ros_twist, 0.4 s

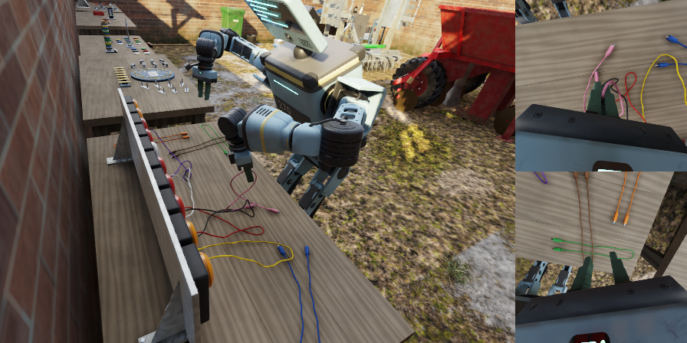R 380 -324 226, 8 2 -100, 41 -91 2, 32. L 412 228 145, -28 11 -95, 38 92 0, 3. Base. Camera 785 871 686, -43 -70 -57, -88 47 9

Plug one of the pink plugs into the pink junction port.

right_twist: {linear: {x: 0.000, y: 0.000, z: 0.000}, angular: {x: 0.00, y: 0.00, z: 0.00}}
right_gripper: {position: 0.032}
left_twist: {linear: {x: -0.041, y: 0.005, z: -0.144}, angular: {x: 0.05, y: 0.16, z: 0.66}}
left_gripper: {position: 0.005}
cmd_vel: {linear: {x: 0.000, y: 0.000}, angular: {z: 0.000}}
